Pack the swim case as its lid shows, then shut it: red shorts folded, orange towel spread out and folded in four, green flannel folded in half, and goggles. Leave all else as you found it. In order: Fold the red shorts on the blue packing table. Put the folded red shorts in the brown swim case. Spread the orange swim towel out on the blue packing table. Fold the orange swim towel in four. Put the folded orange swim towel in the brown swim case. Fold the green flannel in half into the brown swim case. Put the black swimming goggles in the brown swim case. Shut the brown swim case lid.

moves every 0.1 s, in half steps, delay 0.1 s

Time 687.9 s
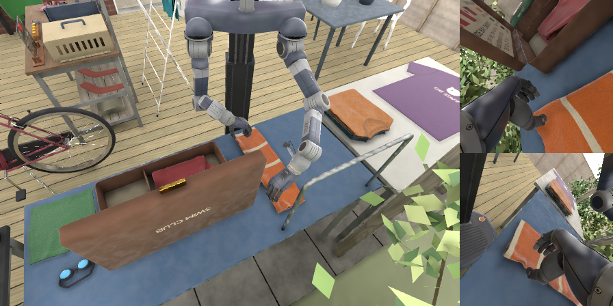C553 R517733459509599489589496545043t515518624i521576625m504576625r488576622l472578609e465723508 L555733378503599485589504546042t515482624i521425625m504424625r487424622l473422609e606687469

R525488485503524500500t500485500r500515500 L561470552501492506500
R523490485503526500500 L558472552499492504500
R521490484503526500500i500502500l500502500 L555472553499492504500
R519490482503526500500l499502500 L552474553501492506500
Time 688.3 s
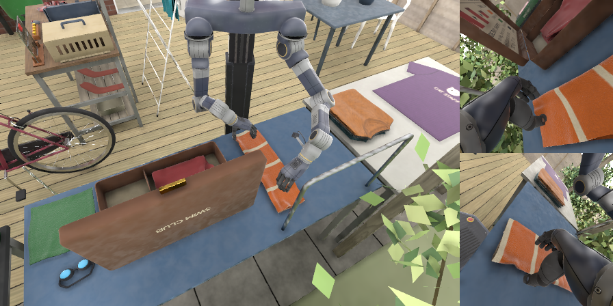C553 R522731455507599490596496527075t515502624i521592625m504592625r488592622l473592608e466723505 L569727389501599484585508552042t515482624i521425625m504424625r487424622l473422609e616692482

R519490482503524500500 L551474552501492506500e534512551
R521492484503524500500 L550474553499492504500
R521492484503526500500l500501500 L548474555500492503500
R521492484503526500500 L548474555502492504500
